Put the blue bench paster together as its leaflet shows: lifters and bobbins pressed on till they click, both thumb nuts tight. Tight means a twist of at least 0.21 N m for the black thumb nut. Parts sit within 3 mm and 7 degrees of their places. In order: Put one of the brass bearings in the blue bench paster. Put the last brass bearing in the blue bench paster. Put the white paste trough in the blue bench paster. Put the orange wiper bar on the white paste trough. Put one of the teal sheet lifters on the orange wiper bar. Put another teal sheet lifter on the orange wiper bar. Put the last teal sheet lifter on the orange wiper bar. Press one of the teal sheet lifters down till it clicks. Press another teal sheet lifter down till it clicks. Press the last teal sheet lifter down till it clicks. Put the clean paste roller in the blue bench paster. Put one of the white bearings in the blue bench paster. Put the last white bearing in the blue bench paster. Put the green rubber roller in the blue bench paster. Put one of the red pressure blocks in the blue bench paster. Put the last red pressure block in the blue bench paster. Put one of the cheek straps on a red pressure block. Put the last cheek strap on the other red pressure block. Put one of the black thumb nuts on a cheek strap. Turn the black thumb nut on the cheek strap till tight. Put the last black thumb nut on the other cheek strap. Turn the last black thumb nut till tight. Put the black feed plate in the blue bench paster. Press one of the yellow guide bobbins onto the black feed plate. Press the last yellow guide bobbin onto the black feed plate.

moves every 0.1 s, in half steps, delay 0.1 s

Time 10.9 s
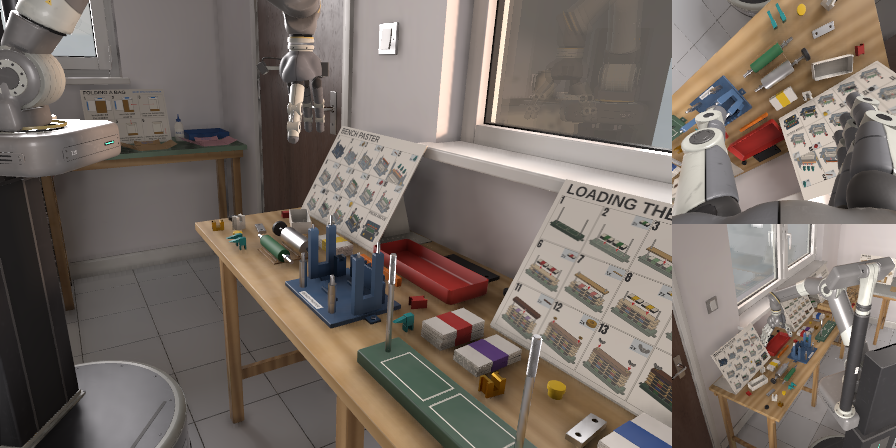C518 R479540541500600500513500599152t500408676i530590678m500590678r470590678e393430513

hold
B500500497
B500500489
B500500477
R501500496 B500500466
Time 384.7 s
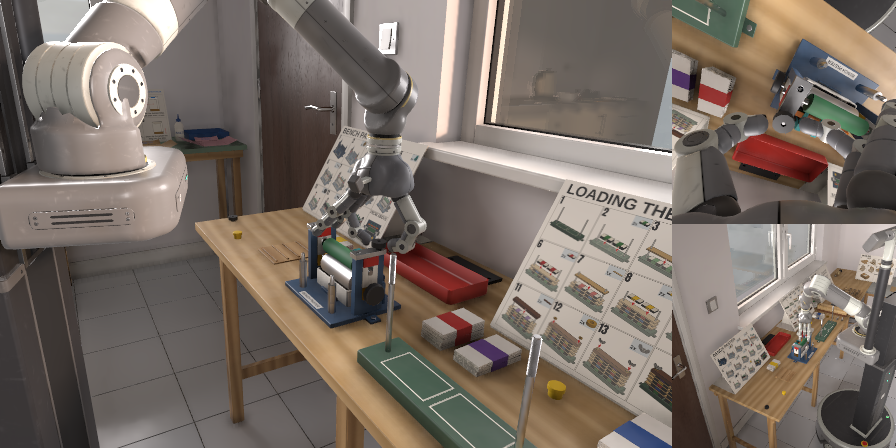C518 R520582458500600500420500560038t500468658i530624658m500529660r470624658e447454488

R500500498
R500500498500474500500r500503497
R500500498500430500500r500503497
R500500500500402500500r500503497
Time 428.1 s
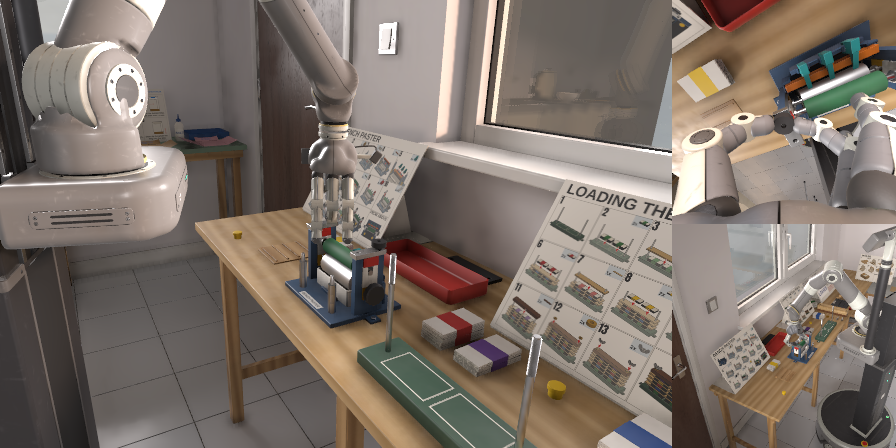C518 R498582496499600500483500401021t500476657i530595676m500520660r470595677e439436474

R502500502498594500500t500504498m500491496
R502500502498558498500t500501500m500497499
R502498500500512500500t500499500m500501500
R502500500500456500500t500497500m500501500
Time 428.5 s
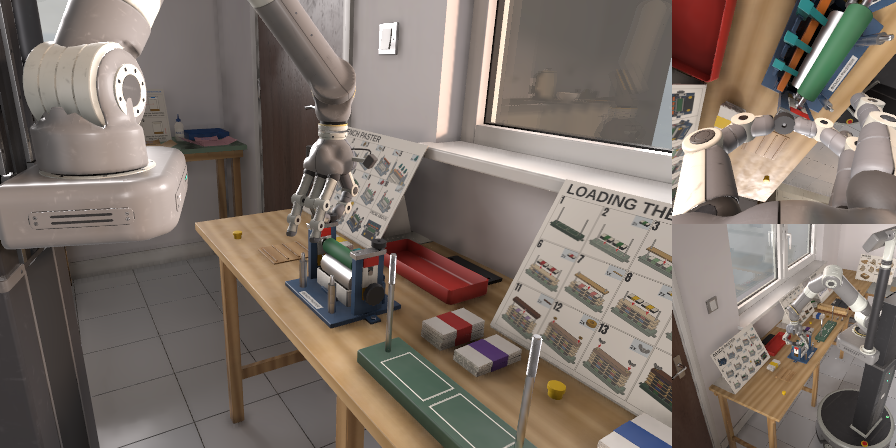C518 R498582496499600500442500418023t500476658i530595676m500522660r470595677e435439478

R502500500500414500500t500496500m500502500
R500500498500400500500t500495500m500503499
R500500498500396500500t500494500i500514493m500506499r500514492
R500500500500396502500i500520489r500521487
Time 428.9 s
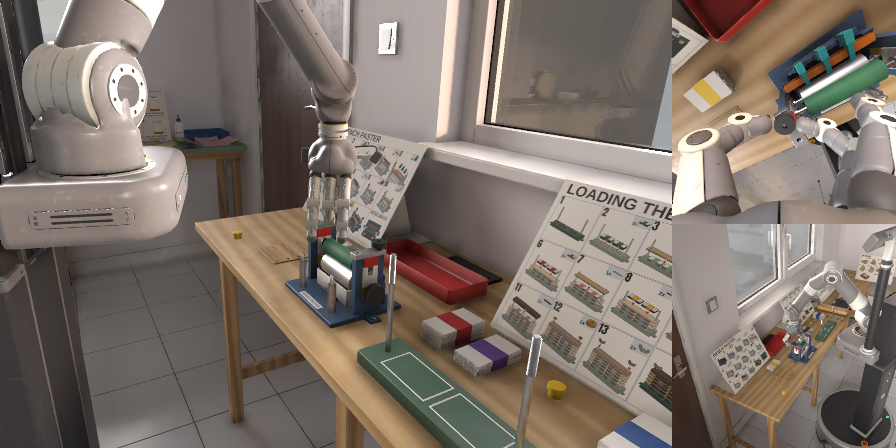C518 R498582496500600500501500400029t500472657i530595676m500525660r470595677e439436473

R498500500500398502500i500520488m500503500r500521486
R500500498500398500500i500515489r500516489
R500498498502400500500i500511491r500510492
R498500500502400502500r500507495
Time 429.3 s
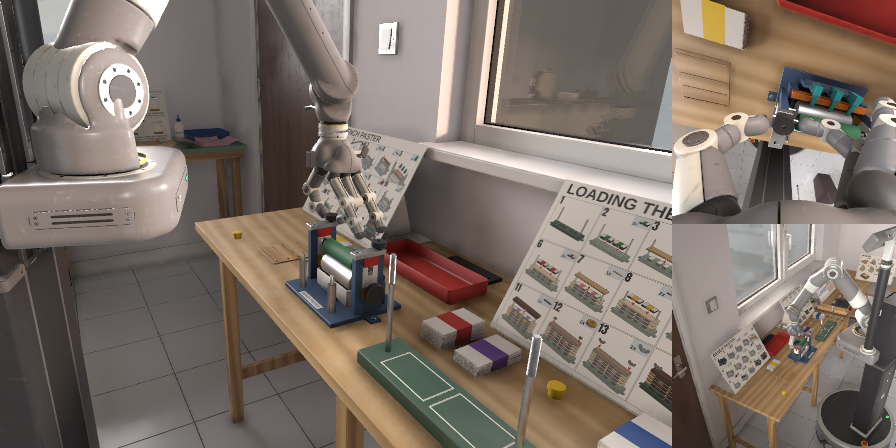C518 R498582496500600499573500431037t500469657i530618662m500529660r470620661e446434467

R500500500500398502500i500505496
R500500500500400500500r500503498
R500500500502400500500
R500498498502400502500
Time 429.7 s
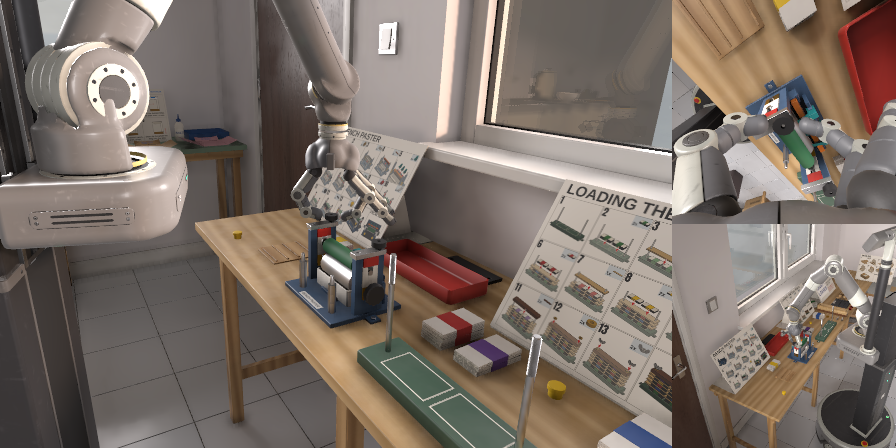C518 R498582496500600500599500514038t500468657i530625657m500529660r470625657e454432459

R500498498500400502500
R500500500500398500500
R500500500502398500500r500502498
R500500498500400500500
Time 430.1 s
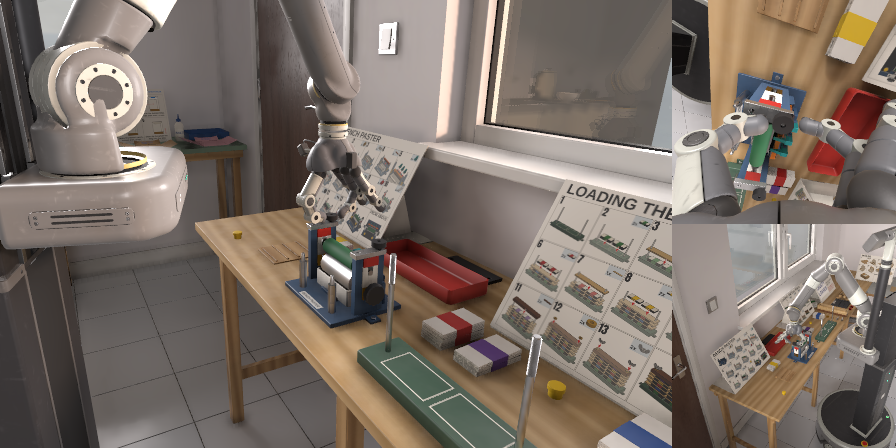C518 R498581496500600500559500581038t500468657i530625657m500529660r470623658e459432453

R500500500500400500500
R498500502500400502500
R500500500500400502500
R502500498502398500500
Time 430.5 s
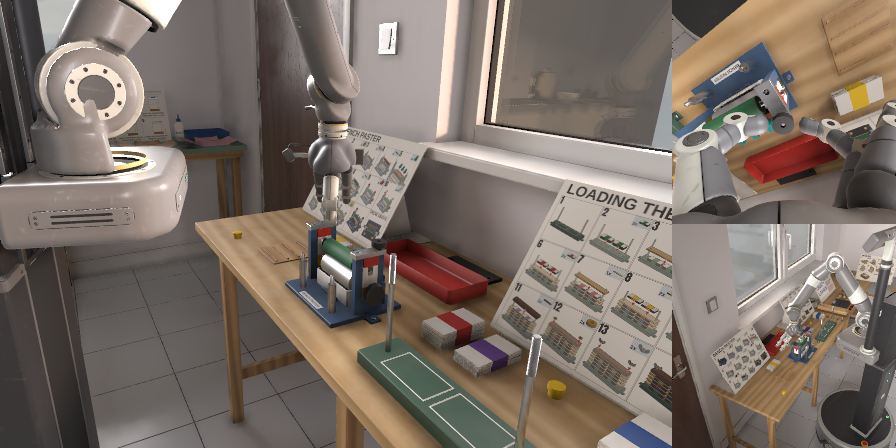C518 R498582496500600499494501600038t500468657i530625657m500529660r470623659e463433449

R502500500502398500500
R500500500500400500500
R500500500500408500500t500504500m500496500r500502498
R498500500500444500500t500512500m500488500
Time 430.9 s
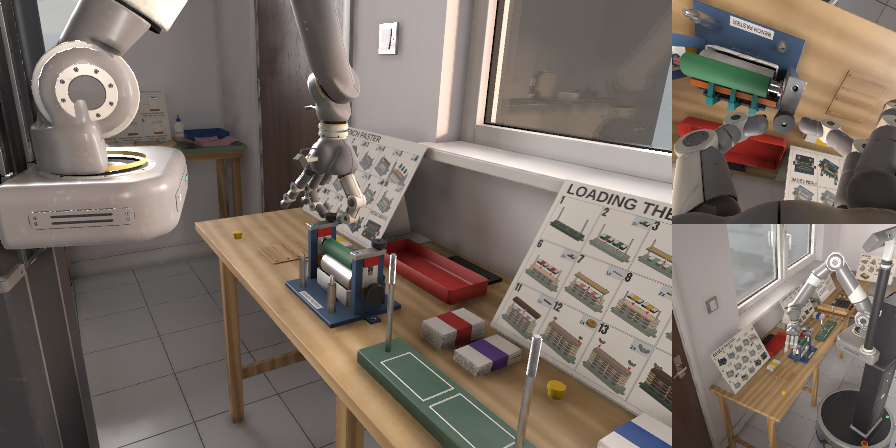C518 R498582496500600500425500566038t500468657i530625657m500529660r470623659e469434444

R500500500500482500500
R500500500t500503501m500499500
Rt500498499i500499501m500499498r500501499
Rt500500498i500495504m500494496r500498502
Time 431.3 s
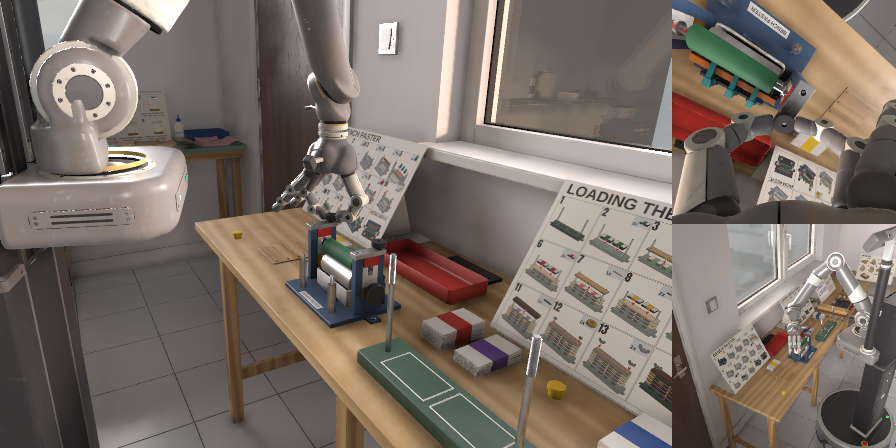C518 R498581496500600500415500552024t500475658i530625657m500523660r470622660e471435442

Rt500503497i500492507m500489495r500494505
R500500500500508500500t500505497i500493506m500488494r500492506
R502500498500544500500t500510495i500492506m500482490r500493506
R502498498500580500500t500511495i500492506m500482490r500495504
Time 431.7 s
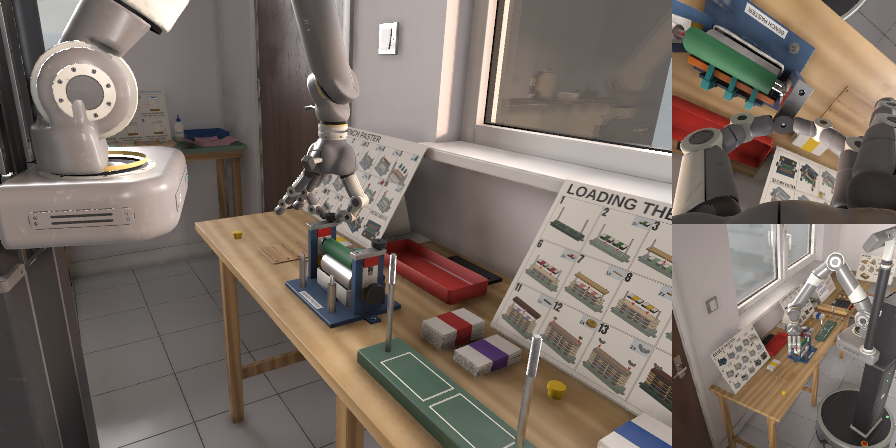C518 R498582496500600500419500558021t500476656i530618663m500520659r470613667e470435442

R500498498500596500500t500513494i500493505m500478489r500497502
R500498498500598500500i500492505e472492526
R500498498500596500500t500513494i500493504r500497502
R500498500500598500500i500494504r500497502
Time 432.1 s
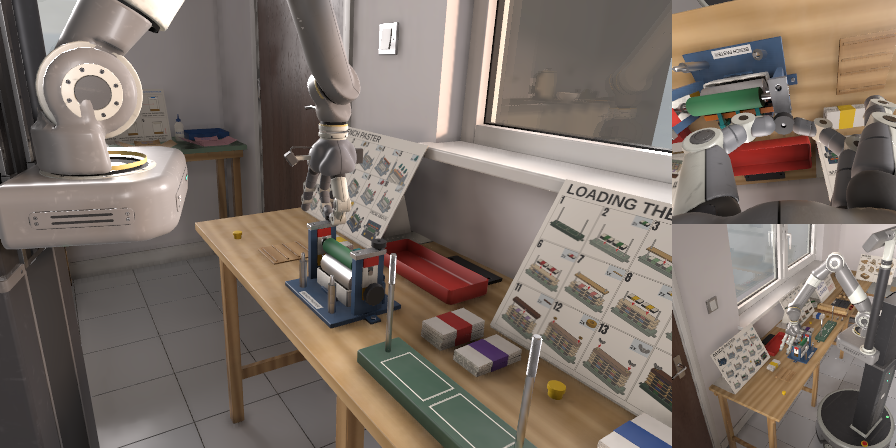C518 R498582496500600500488500599019t500477657i530607671m500520659r470609669e464433449

R500498500498598500500i500494503
R500498500498596500500
R500498500500596500500
R500498500500596500500i500496502
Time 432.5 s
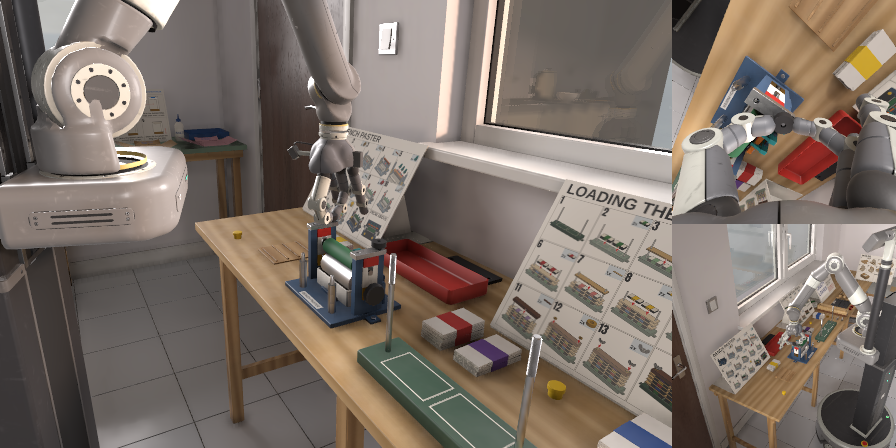C518 R498582496499600500560501580019t500477657i530601674m500519659r470607671e459432454

R500498500498596500500i500495502
R500498502498596500500
R500498502500596498500
R500498502500596498500
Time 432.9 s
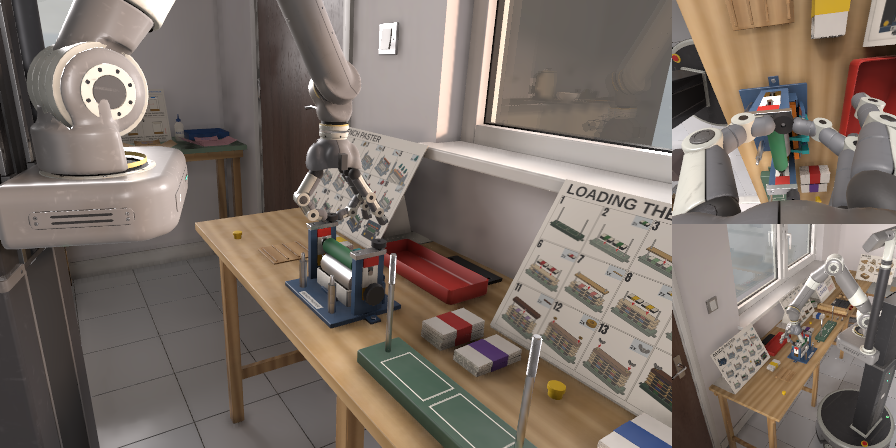C518 R498582496500600500599500517019t500477657i530596676m500519659r470607671e454432459

R500498502500596500500
R500500502500598500500
R500498502498596500500
R500498502498596500500
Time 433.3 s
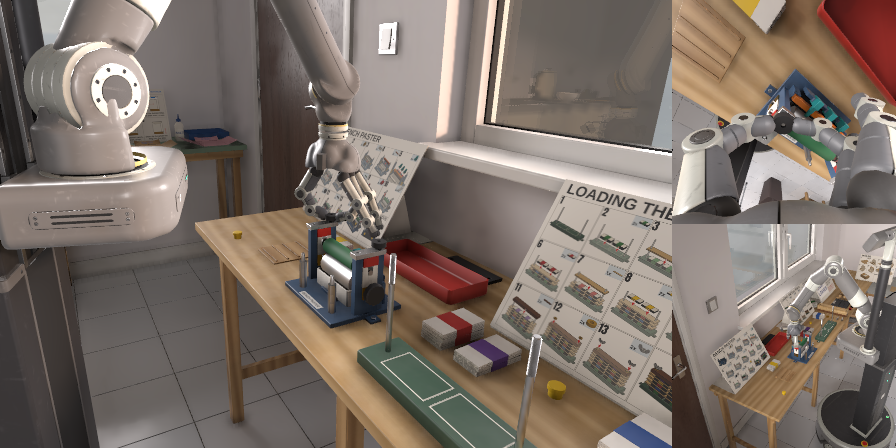C518 R498582496500600500588500452019t500477657i530596676m500519659r470607671e450433463

R502500502500596500500
R502498502500594500500
R502498502498582500500
R502498502498568500500
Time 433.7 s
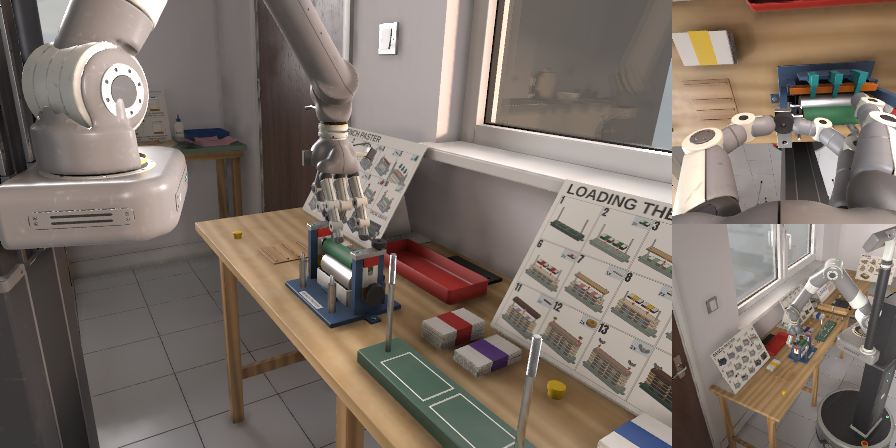C518 R498582496499600500533500406019t500477657i530596676m500520659r470607671e444434469

R502498502500562500500
R502500502500562500500
R502498500500562500500
R502498500500562500500
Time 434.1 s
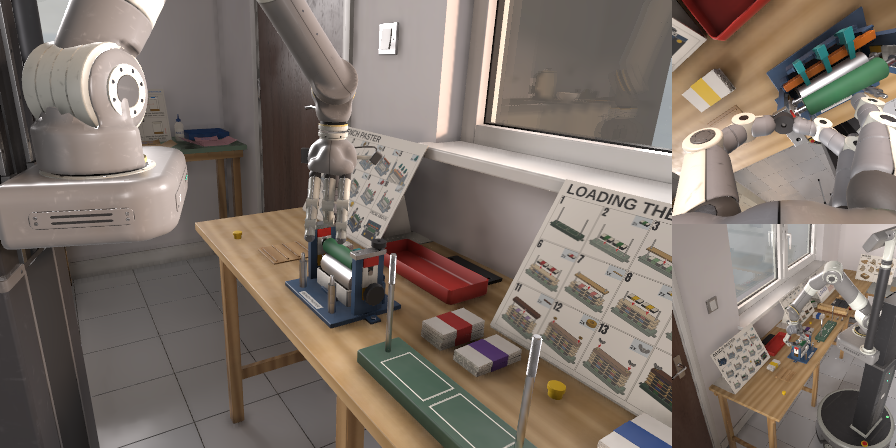C518 R498582496499600500484500401019t500477657i530596676m500520659r470607671e440436473

R502500500498562500500
R502500500498558500500
R502498500500536500500
hold
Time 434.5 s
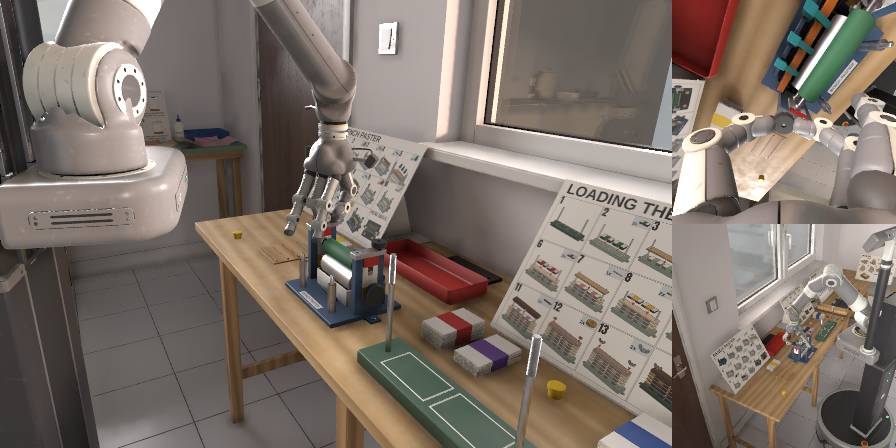C518 R498582496499600500444499417020t500477657i530596676m500520660r470607671e436438477

R502500500500502500500i500499501m500477487
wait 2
Rt500506497m500487494
Rt500501500i500501499m500499500
Rt500498500m500501500
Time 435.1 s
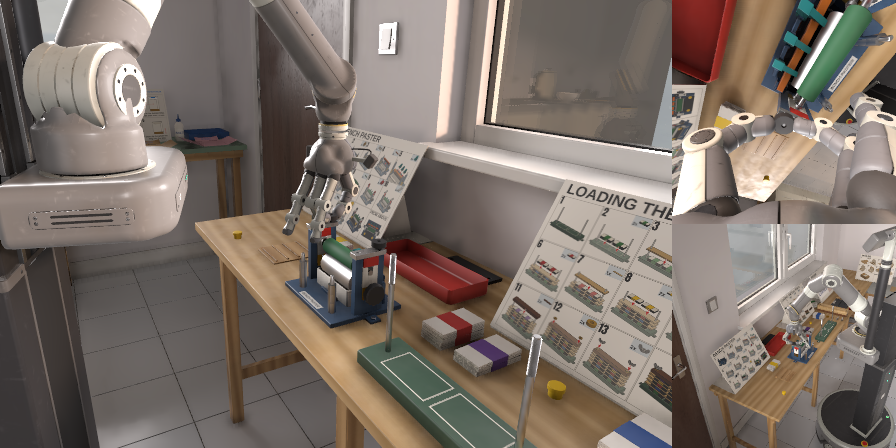C518 R498582496500600500442500419020t500477657i530595677m500521660r470607671e435439478

Rt500497500m500502500
Rt500496500m500502499
Rt500492501i500508496m500506499r500505497
Rt500494500i500516491m500507499r500510493
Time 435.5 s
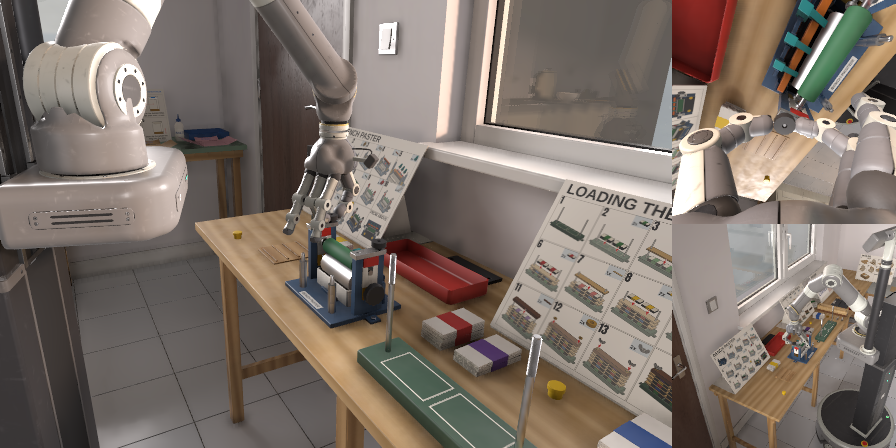C518 R498582496499600500442500419027t500474657i530596676m500524660r470607671e435439478

Ri500517490m500505500r500513490
Rt500498500i500516489m500502500r500512491
Ri500513491r500508493
Ri500510493r500505496
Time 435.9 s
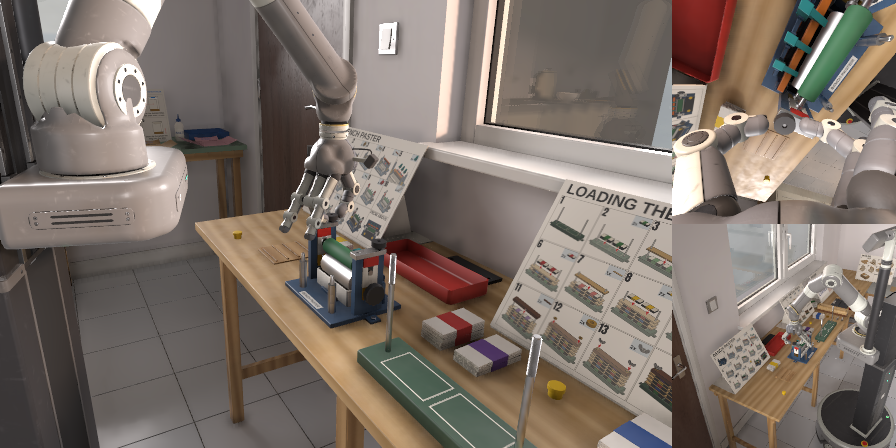C518 R498582496499600500442500419038t500469657i530617663m500530660r470620661e435439478

Rt500500501i500507494r500504496
hold
hold
Rt500505500m500496500
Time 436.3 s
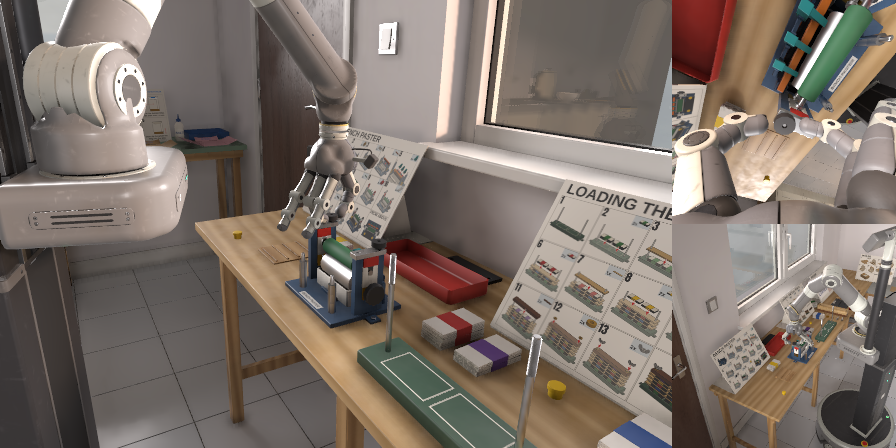C518 R498582496499600500442499419038t500468658i530620661m500530660r470624657e435439478

hold
Rt500505500m500496501
Ri500506495m500496500
Rt500503500m500495500
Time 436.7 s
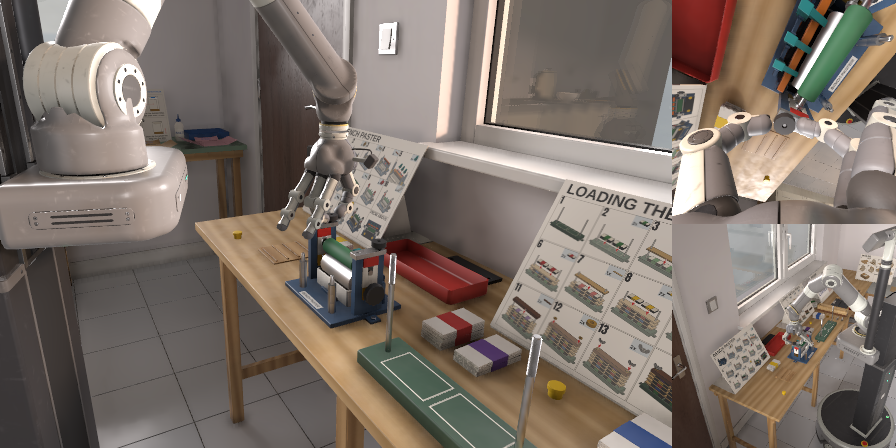C518 R498582496499600500442499419029t500473658i530619662m500526660r470624657e435439478

Rm500495500
Rt500503500m500499500
R500500502500504500500t500503500m500501500
R500500502500522500500t500499499m500499499
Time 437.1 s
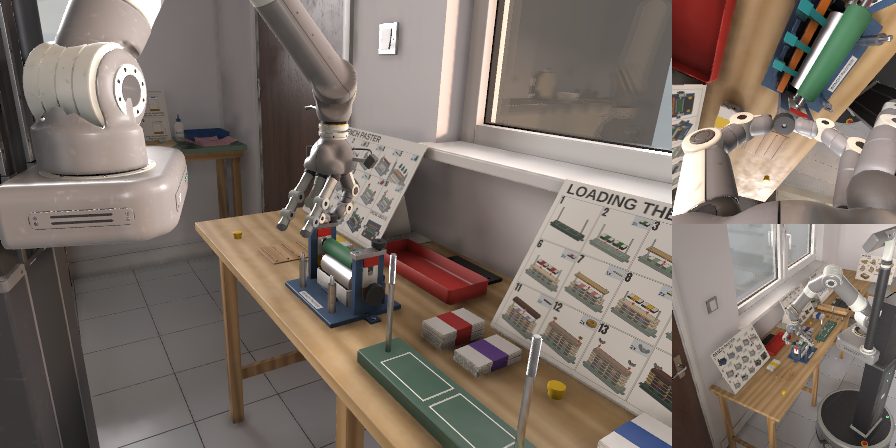C518 R498582496499600500441500419025t500475658i530625657m500523660r470624657e435439478

R500500500500542500500t500504497i500498502m500489495r500497503
R500500500500550500500t500509495i500495505m500480491r500494505
R500500500500550500500t500513493i500491508m500475487r500493506
R500498500498550500500i500491507r500492506
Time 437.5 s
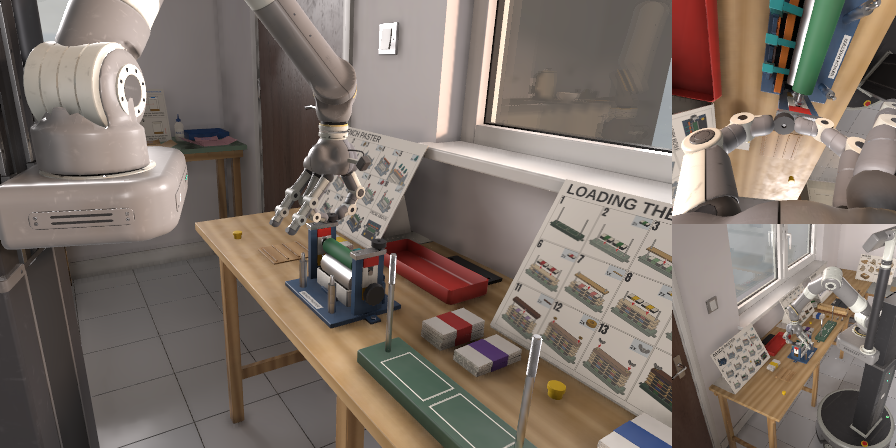C518 R498582496499600500419499441022t500476657i530621660m500522660r470621660e433440480

R502498502498546500500t500513494i500492506r500492506
R501498504500528500500i500492506r500492506
R502498502500510500500i500492505r500492505
R502498500i500492505r500492505
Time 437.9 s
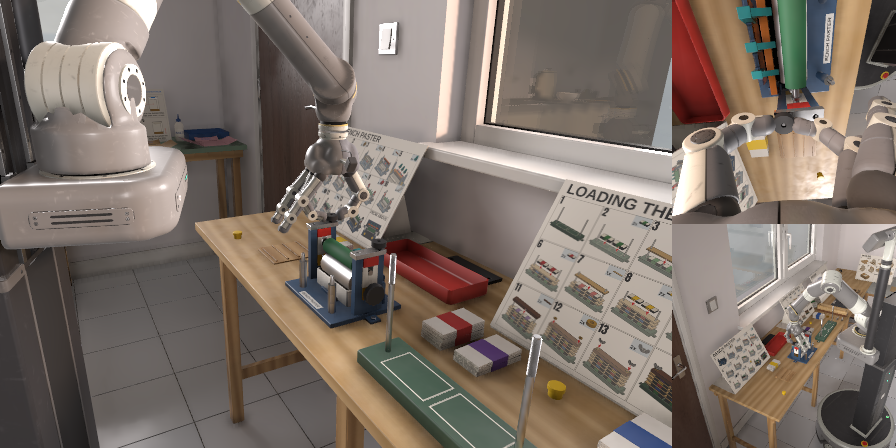C518 R498582496499600499406499465019t500477657i530610669m500520659r470610668e429443484

Ri500495503m500478488r500492505
Ri500494503r500492505
Ri500494503r500492504
R502498500500504498500
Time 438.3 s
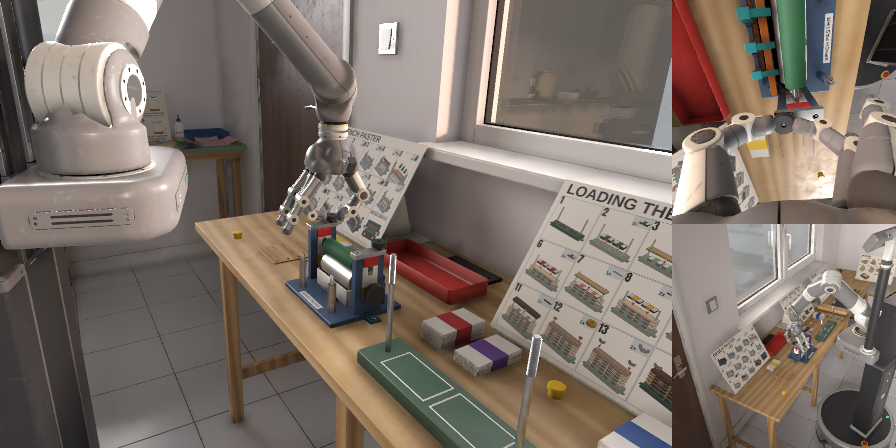C518 R498582496499600499406499465019t500477657i530602673m500520659r470601674e429443484

R502498500500522498500i500495502r500495502
R502498500500540500500e481518520
R502500500500548500500i500495502r500497501e470532534
R502500500500548500500e462540541
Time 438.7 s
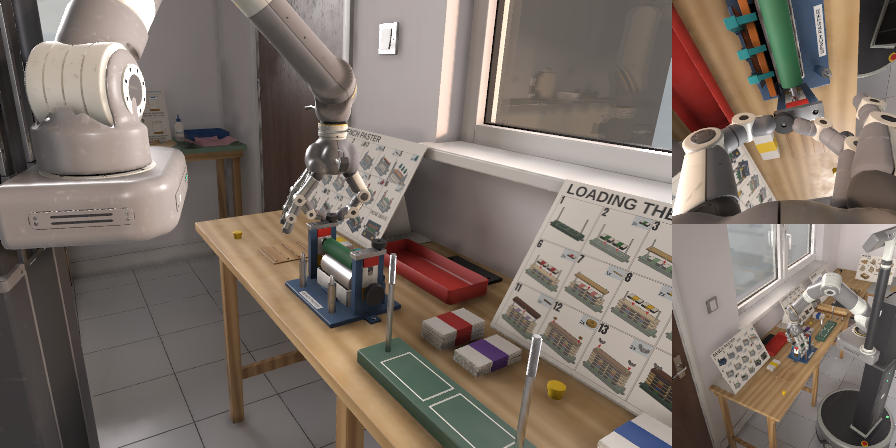C518 R498582496500600500401500489020t500477657i530597675m500520659r470596676e425447488

R502500500500530500500
R502500500500512500500
hold
hold
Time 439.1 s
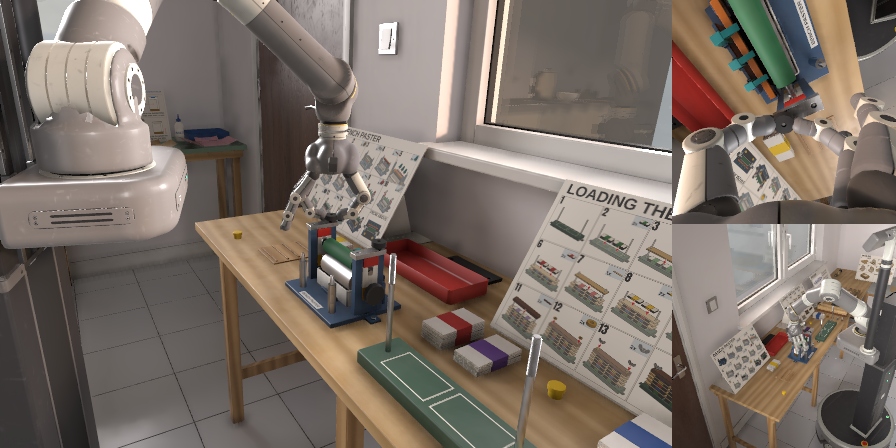C518 R498582496500600500400500503020t500477657i530595676m500520659r470594676e422450491

R502500498500522500500e476530523
R502500498500544500500e457558544
R502500500500546500500e457562544
R502500498500540500500e462566541
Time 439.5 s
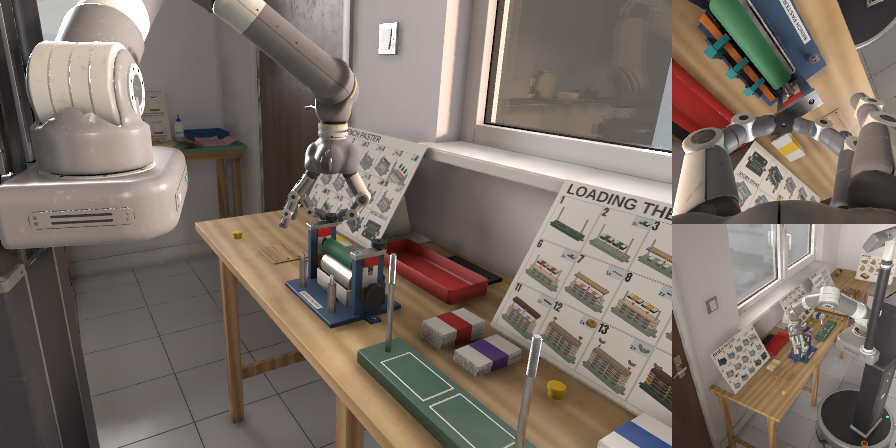C518 R498582496500600500402500522020t500477657i530595676m500520659r470594676e417456496

R502500498500534500500e460576540
R500500500500520500500
hold
hold
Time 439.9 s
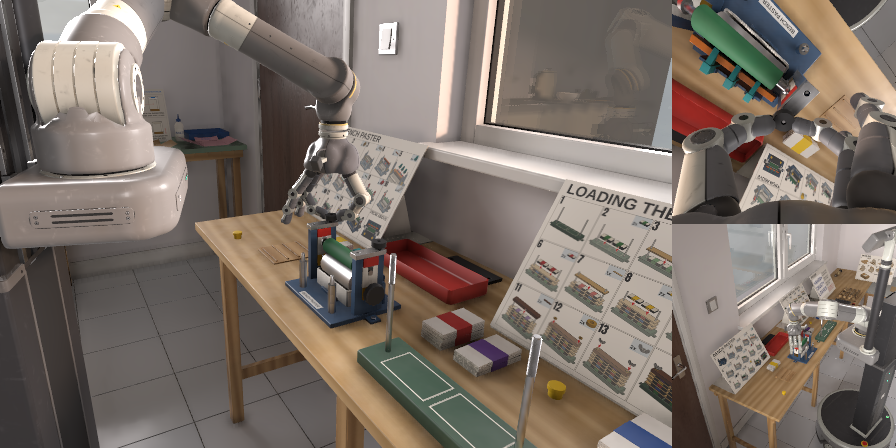C518 R498582497500600500408500540020t500477657i530595676m500520659r470594676e410469503

R499500494m500480489
Rt500506497m500490496
Rt500499500m500499500
Rt500498500m500501500
Rt500497500m500502500
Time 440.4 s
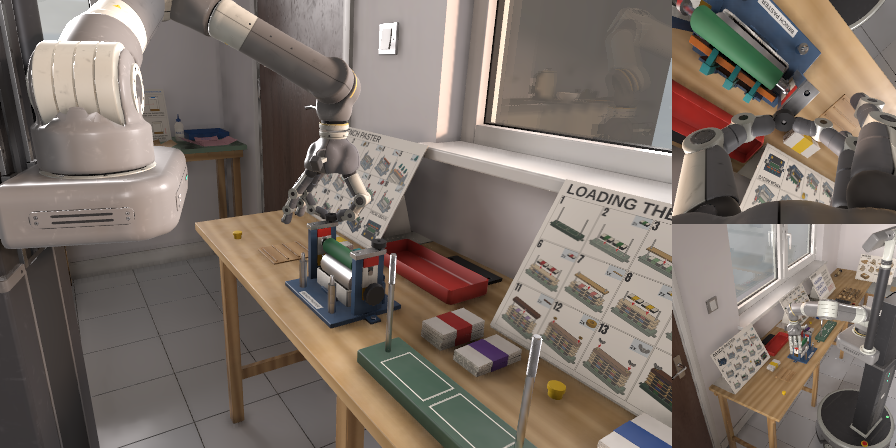C518 R498581497499600500408499540021t500476658i530595676m500521660r470594676e410469503

Rt500496500m500503499
Rt500492501i500511494m500507499r500511494
Rt500494500i500517491m500507500r500517491
Rt500497500i500517490r500522487
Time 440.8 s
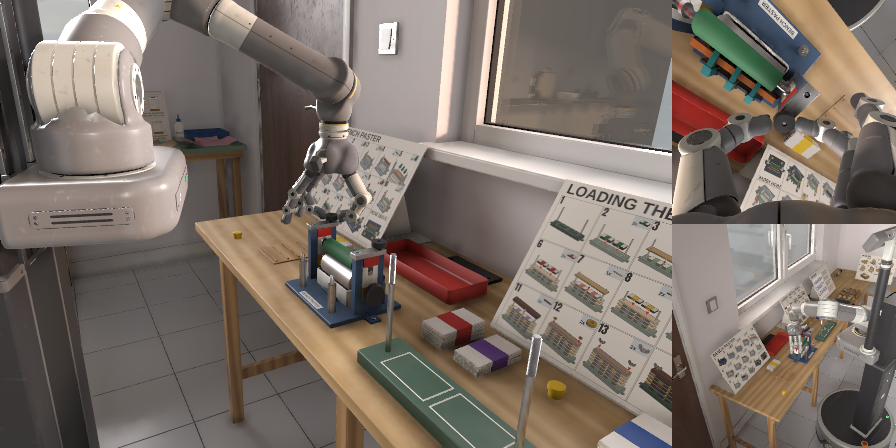C518 R498582496499600500408500540030t500472658i530597675m500525660r470596675e410469503

Ri500516490m500502501r500518489
Ri500513490r500514490
Ri500510492m500499500
Ri500505495r500504497
